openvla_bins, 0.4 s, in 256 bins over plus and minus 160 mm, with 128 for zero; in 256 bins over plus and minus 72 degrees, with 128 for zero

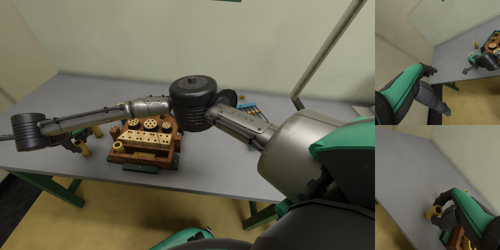R -363 68 506, -8 66 75, -23 -74 63, 23, tips 15 29 124, 24 67 125, 7 67 125, -10 43 57, -22 42 51. L -469 -8 125, -4 67 74, 31 71 -62, 96, tips 15 12 123, 21 -106 124, 4 -106 125, -13 -107 122, -28 -104 102. Base. Head -28 43. Camera 504, 4 -67 -74

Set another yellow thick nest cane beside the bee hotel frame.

128 129 130 128 128 128 21 128 128 128 128 128 128 128 128 128 127 129 127 128 128 128 128 128 128 128 128 128 255 128 128 128 128 128 128 128 128 128 128 128 128 128 128 128 128 128 128 128 128
